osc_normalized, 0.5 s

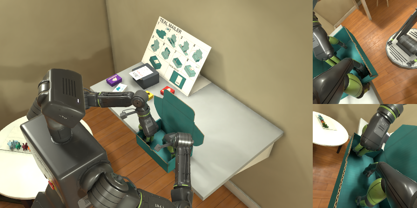R 462 -22 817, 0 0 -100, 35 94 0, 65, tips 15 6 124, 24 87 125, 7 85 125, -10 40 65, -21 40 59. L 420 119 826, -1 33 -94, 0 94 33, 10, tips 15 -34 122, 23 -59 123, 6 -59 122, -10 -41 59, -21 -41 53. Base. Camera -168 -710 2047, 45 55 -70, 77 -64 -1

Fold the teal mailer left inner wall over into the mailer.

[0.001, -0.002, 0.000, 0.000, 0.000, 0.000, -0.35, 0.000, 0.000, 0.000, 0.000, 0.000, 0.000, 0.000, 0.000, 0.000, 0.000, 0.000, 0.000, 0.000, 0.000, 0.000, 0.000, 0.029, -0.001, 0.000, 0.000, 0.000, 1.00, 0.000, -0.020, -0.003, 0.000, 0.007, 0.002, -0.003, 0.016, 0.004, 0.002, -0.008, -0.005, -0.004, -0.005, -0.016, 0.000, 0.000, 0.000]
